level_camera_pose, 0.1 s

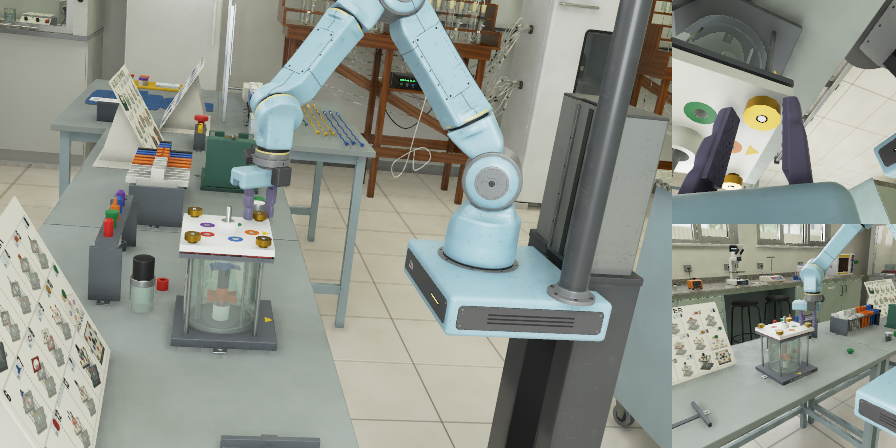R -80 437 1453, 0 100 0, 73 0 68, 38. Base. Camera 1421, 4 29 96, 99 -12 0
R480609613500600500573500568038 B500500500

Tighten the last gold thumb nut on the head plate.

R478609614500600500539500592038
